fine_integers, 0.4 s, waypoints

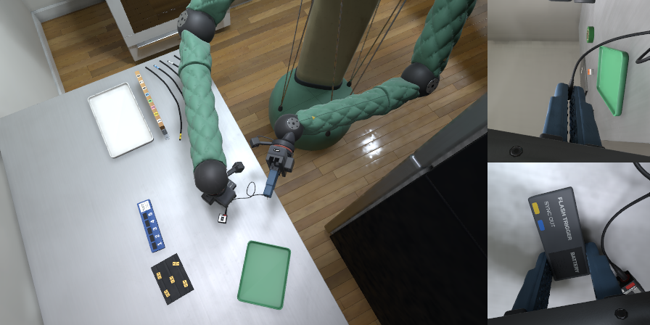R 904 -324 14, -3 2 -100, 44 90 0, 35. L 887 -179 112, 99 -12 -4, -2 21 -98, 5. Camera 1159 -193 1002, -36 -8 -93, -21 98 0
90419,-32385,1383,-7031,-30247,-157,3509,88698,-17915,11235,-10112,14108,-11210,473

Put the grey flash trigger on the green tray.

90762,-32213,2604,-7472,-30071,-360,2512,88715,-17937,11242,-10116,14104,-11211,24
